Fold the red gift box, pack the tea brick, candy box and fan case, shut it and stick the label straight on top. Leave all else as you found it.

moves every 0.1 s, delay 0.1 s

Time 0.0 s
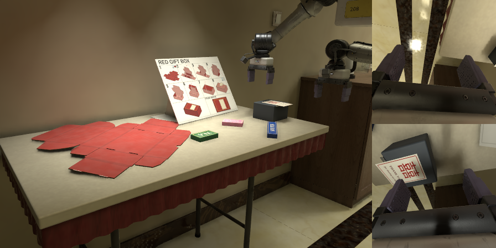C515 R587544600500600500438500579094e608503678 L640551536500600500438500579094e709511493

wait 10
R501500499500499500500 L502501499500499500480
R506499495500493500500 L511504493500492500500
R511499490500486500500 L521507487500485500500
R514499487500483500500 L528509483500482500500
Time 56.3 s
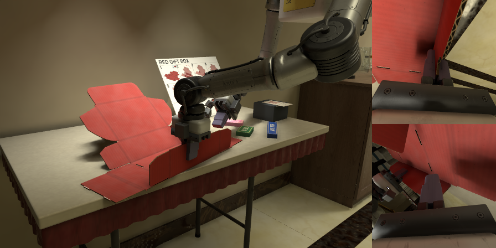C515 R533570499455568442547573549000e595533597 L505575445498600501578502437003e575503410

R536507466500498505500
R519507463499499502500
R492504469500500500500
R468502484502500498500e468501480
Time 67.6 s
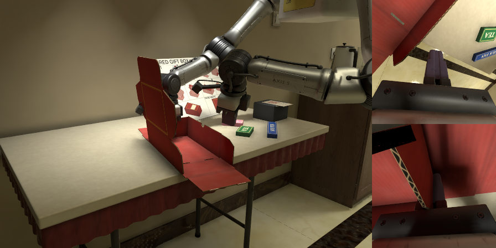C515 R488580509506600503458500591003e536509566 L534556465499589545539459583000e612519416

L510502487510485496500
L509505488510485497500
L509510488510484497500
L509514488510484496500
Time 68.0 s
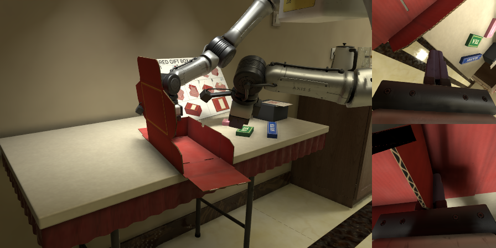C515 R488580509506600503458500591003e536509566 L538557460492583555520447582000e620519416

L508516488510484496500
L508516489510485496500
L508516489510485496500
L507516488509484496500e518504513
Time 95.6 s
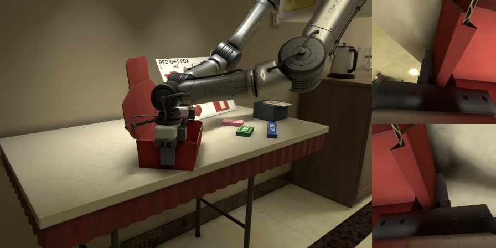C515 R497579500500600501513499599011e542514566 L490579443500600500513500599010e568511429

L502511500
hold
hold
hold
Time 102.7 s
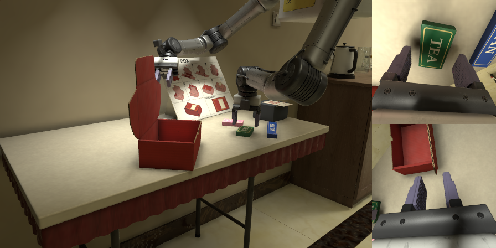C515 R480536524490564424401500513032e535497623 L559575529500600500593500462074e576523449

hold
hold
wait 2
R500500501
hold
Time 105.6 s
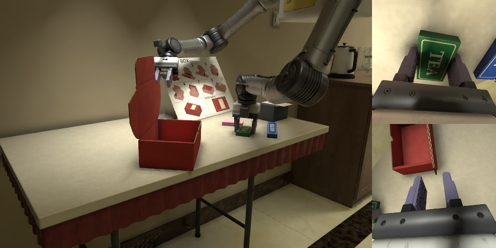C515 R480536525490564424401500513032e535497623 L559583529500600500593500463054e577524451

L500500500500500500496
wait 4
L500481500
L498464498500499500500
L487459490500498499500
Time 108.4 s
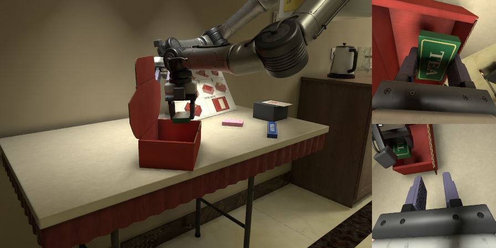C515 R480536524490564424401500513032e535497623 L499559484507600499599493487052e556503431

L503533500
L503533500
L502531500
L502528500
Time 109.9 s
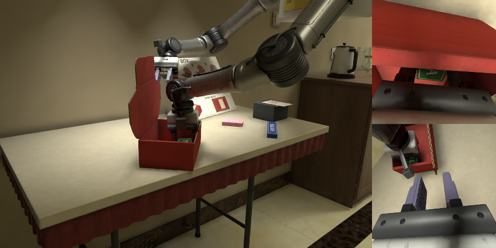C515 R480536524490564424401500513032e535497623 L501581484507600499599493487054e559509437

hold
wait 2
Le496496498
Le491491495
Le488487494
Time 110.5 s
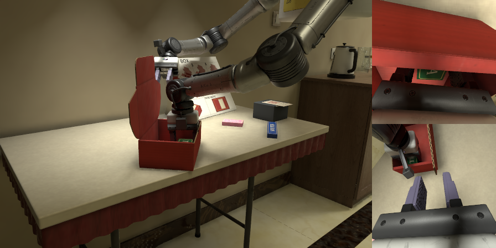C515 R480536525490564424401500513032e535497623 L501581484507600499599493487059e558507437

Le487486494
Le487485495
L500487500e489484491
L500465500e492481482
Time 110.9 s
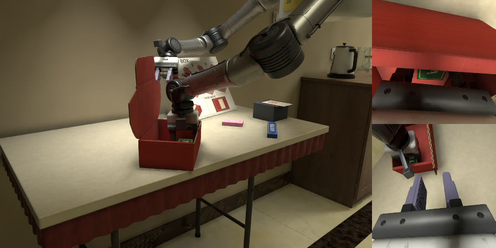C515 R480536525490564424401500513032e535497623 L501581484507600499599493487059e553501433

L501450502500499500500
L503447506500497500500
L510458516500492500500
L518478527500486500500
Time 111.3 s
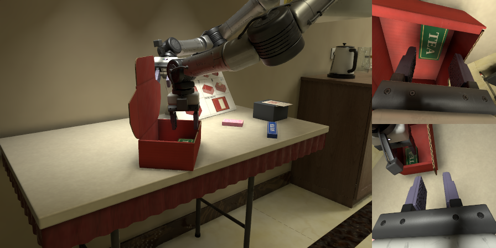C515 R480536524490564424401500513032e535497623 L501563485506600499599494489059e551495427

L524493535500482500500
L525500538500481500500
L524502537499481500500
L524502536499481501500
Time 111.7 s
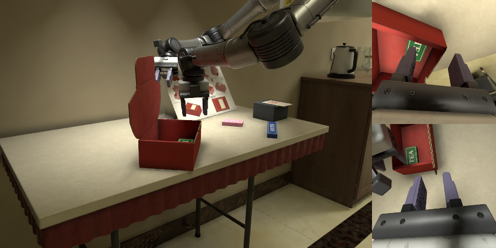C515 R480536525490564424401500513032e535497623 L510558498506600500599494513059e552499431

L525502537500481501500
L525503536500481501500e504514523
L524503536499481501500e501511524
L524502536499481501500e503512526
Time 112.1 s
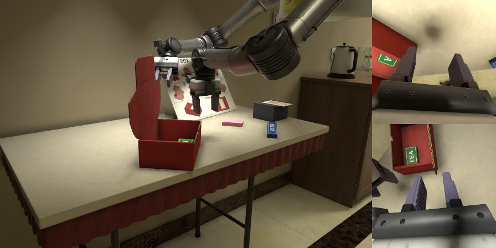C515 R480536524490564424401500513032e535497623 L521559514504600501592496540059e554506440

L524502537500481500500
L525502536500481500500
L524503536500481501500
L524505535500481501500
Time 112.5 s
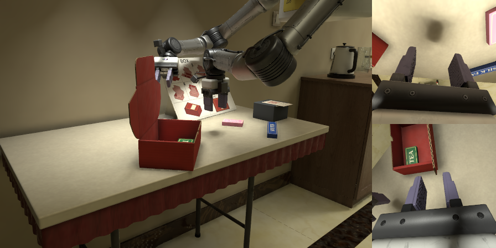C515 R480536524490564424401500513032e535497623 L531560529503600501577497564059e556512452

L523509534500481501500
L522512533499481501500
L522516532499481501500
L521520531500481501500
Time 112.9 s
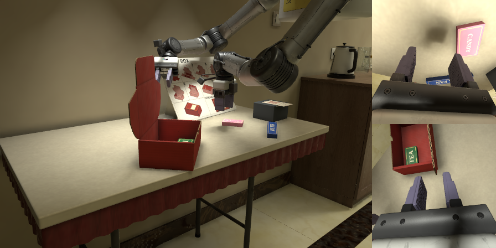C515 R480536524490564424401500513032e535497623 L541564546501600500553499585059e565520469

L520523530500481501500
L520524529499481501500
L516519523500486501500
L508509511500493500500
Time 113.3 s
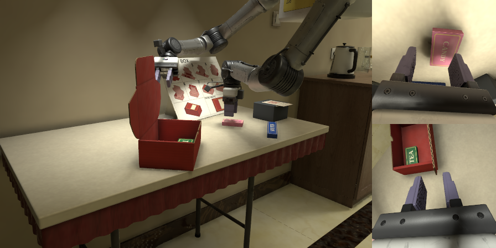C515 R480536524490564424401500513032e535497623 L549573557500600500531500595059e573523479

hold
hold
hold
hold
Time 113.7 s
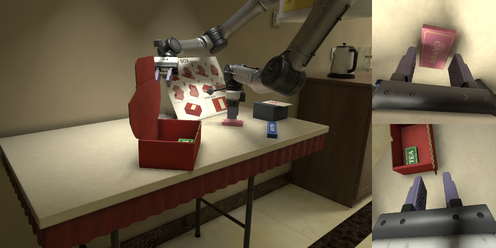C515 R480536524490564424401500513032e535497623 L551575560500600500524500597059e575524482

L501508501
L502515502500501500500e500500502
L502518502
L500516501
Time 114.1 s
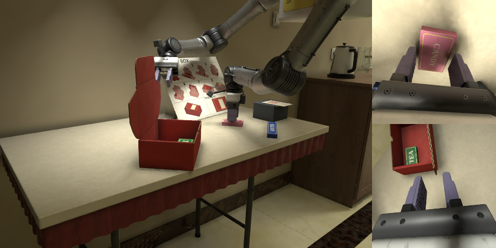C515 R480536524490564424401500513032e535498623 L552579560500600500525500597059e575524483

L500510500
hold
hold
L500500500500500500496
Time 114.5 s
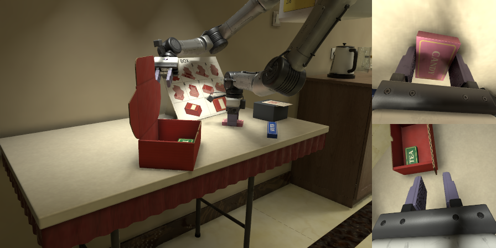C515 R480536524490564424401500513032e535497623 L552583560500600500525500597059e576524483

hold
hold
L500500500500500500496
hold
L500500500500500500496
hold
L500500500500500500506
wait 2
L500481500
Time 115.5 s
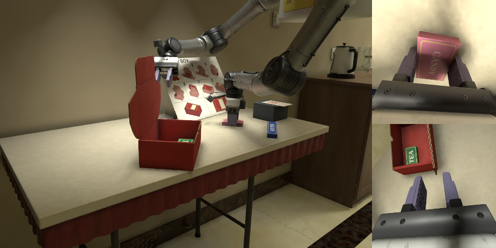C515 R480536524490564424401500513032e535497623 L552583560500600500525500597054e576524483

L498464498500501500500
L490460487501506500500
L483467474500511500500
L476475464500515499500
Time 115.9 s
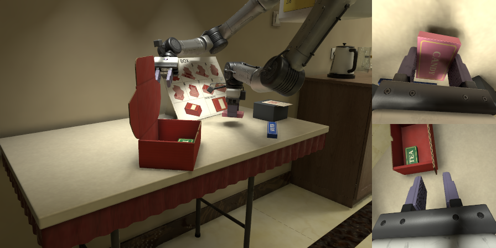C515 R480536525490564424401500513032e535497623 L549569557500600501531499595054e571523476

L473482461500517499500e475487463
L472486459500518499500
L472486459500518499500
L473488458500518499500
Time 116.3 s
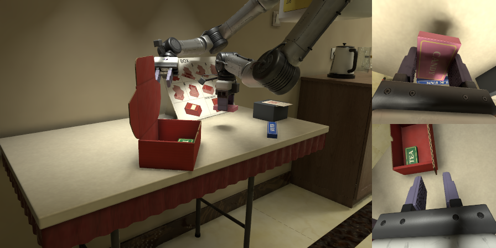C515 R480536525490564424401500513032e535497623 L538562540501600501554499584054e562517460

L474489458500518499500
L475492458501518499500
L475494457501518499500
L475497456500518499500
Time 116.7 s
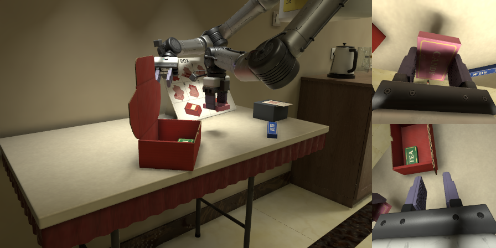C515 R480536525490564424401500513032e535497623 L529558525503600501572497569054e557511448

L476499455500518499500
L477500454500518499500
L478501454500518500500
L477501454500518500500
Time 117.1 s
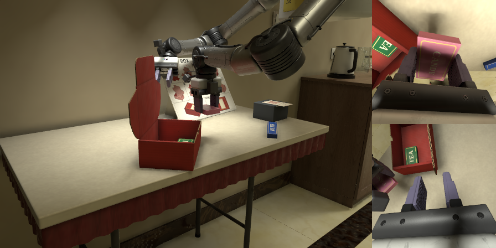C515 R480536525490564424401500513032e535497623 L517557503505600501589496545054e555502430

L477501454501518499500
L477501454501518499500
L477501454500518499500
L477501454500518500500e499481480
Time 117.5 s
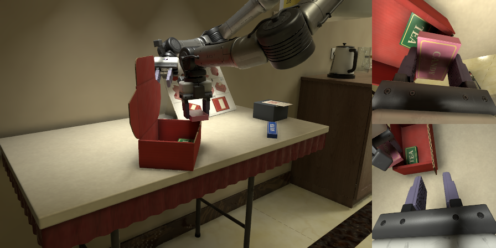C515 R480536524490564424401500513032e535497623 L508557483506600501598494520054e556495420

L477501454500518500500
L477501454500518499500
L479501457500517499500
L487500473500511500500
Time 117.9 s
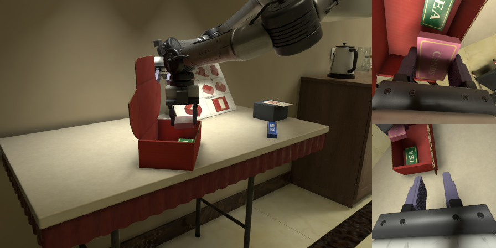C515 R480536524490564424401500513032e535497623 L498558464507600499600493494054e555488414

hold
L500500501500501500500
hold
hold
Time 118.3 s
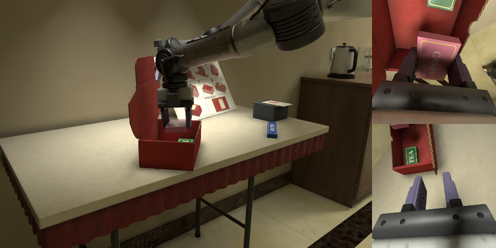C515 R480536525490564424401500513032e535497623 L496558459507600499599493487054e555487413

hold
hold
L501514500
L502528499
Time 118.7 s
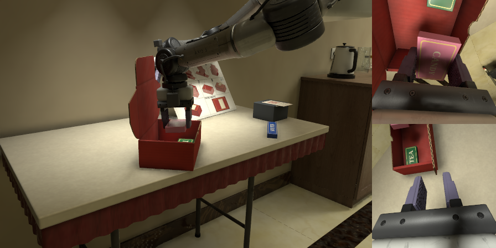C515 R480536524490564424401500513032e535497623 L496558459507600499599493487054e555487413

L503535500
L502533500
L502531500
L502528499
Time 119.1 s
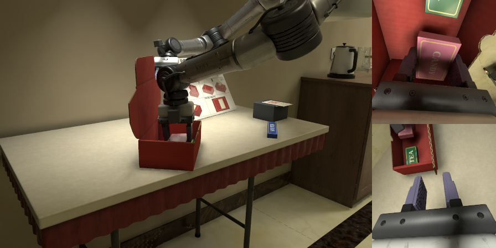C515 R480536525490564424401500513032e535497623 L497572459507600499599493487054e556494419

L502523500
L501515500
L500508500
hold
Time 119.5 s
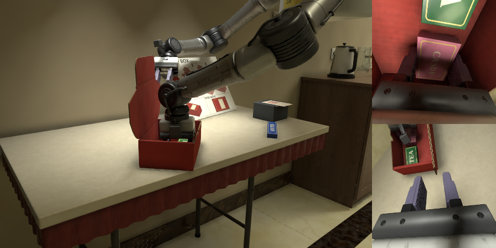C515 R480536525490564424401500513032e535497623 L497581459507600499599493487054e557498422

hold
L500500500500500500510
L500500500500500500508
hold
hold
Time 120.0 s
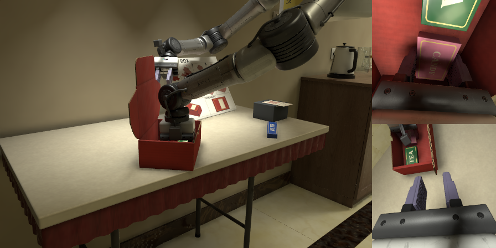C515 R480536524490564424401500513032e535497623 L497581459507600499599493487061e557498422

hold
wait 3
L500476500
L500453500e498478477
L502444502
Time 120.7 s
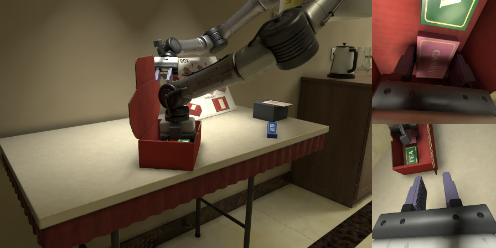C515 R480536525490564424401500513032e535497623 L497575459507600499599493487062e556493417

L510451508
L524468522500501500500
L536486532501502500500
L542498537501502500500
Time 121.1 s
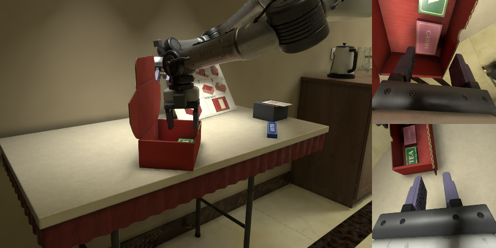C515 R480536524490564424401500513032e535497623 L504558465506600499599494486062e558489411

L542502538
L541502538500502501500
L542502538
L542502537500502500500
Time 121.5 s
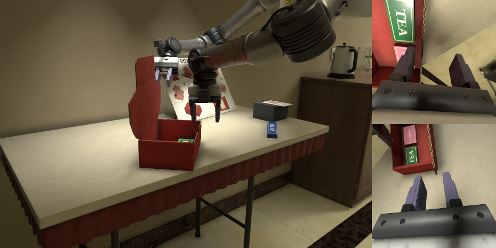C515 R480536524490564424401500513032e535497623 L519558479505600499599495484062e561494413

L542502538501502500500
L541501538501502501500e501516518
L541502537e500516521
L541502537500501501500
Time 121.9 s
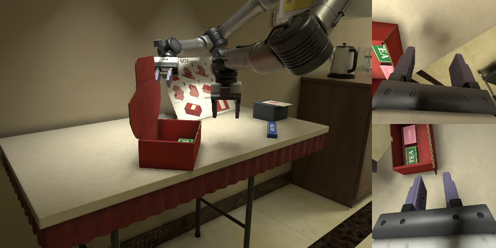C515 R480536524490564424401500513032e535497623 L537559495504600500598496481062e562501419

L542502538500502501500
L542502538
L541503537500502500500
L541506536500502501500
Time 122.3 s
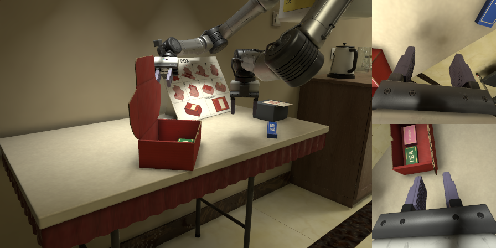C515 R480536524490564424401500513032e535497623 L555559511502600499598498479062e563509430

L542511534501502501500
L542518532501502500500
L540524529500502500500
L539527528500502501500
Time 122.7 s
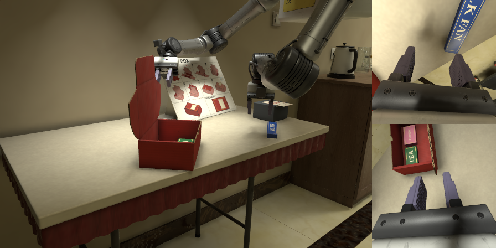C515 R480536524490564424401500513032e535497623 L574566528501600500597499476062e570520448

L536527525
L524517515
L509506505
hold
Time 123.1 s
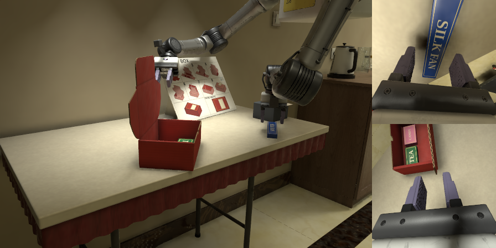C515 R480536525490564424401500513032e535497623 L587574536500600500597500474062e576525455

L498500499500501500500
hold
hold
L501507500
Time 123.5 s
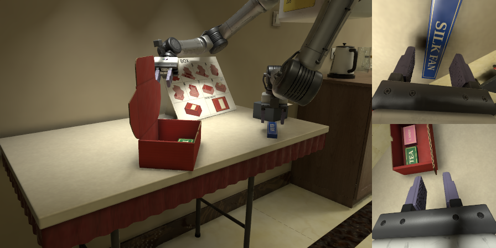C515 R480536525490564424401500513032e535497623 L586575536500600500596500474062e576525455

L501515501
L501518501
L501516501
L500510500
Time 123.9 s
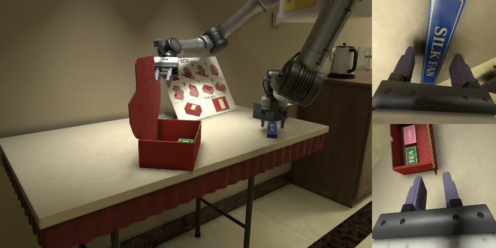C515 R480536525490564424401500513032e535497623 L587579536500600500596500474062e577525456

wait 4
L500500500500500500496
hold
hold
hold
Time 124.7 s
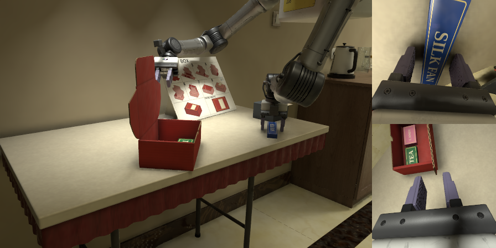C515 R480536524490564424401500513032e535497623 L587582536500600500596500474062e578526456

hold
L500500500500500500496
hold
L500500500500500500496
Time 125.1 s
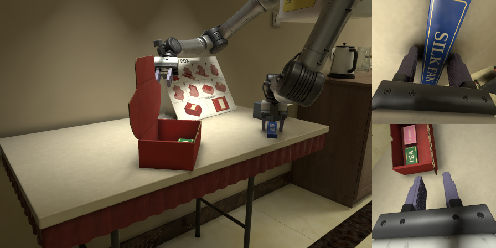C515 R480536524490564424401500513032e535497623 L587582536500600500596500474054e578526456

hold
L500500500500500500496
hold
L500500500500500500496
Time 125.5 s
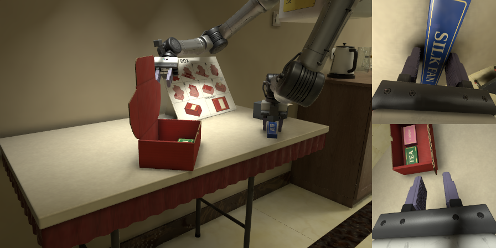C515 R480536524490564424401500513032e535497623 L587582536500600500596500474046e578526456

hold
L500500500500500500496
hold
L500500500500500500496
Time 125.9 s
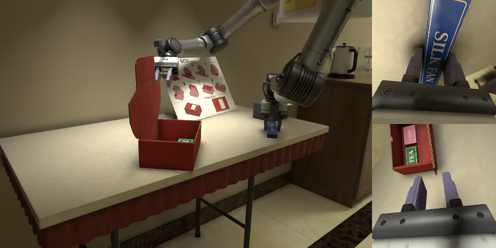C515 R480536524490564424401500513032e535497623 L587582536500600500596500474038e578526456

hold
L500500500500500500496
hold
L500500500500500500496
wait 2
L499480500
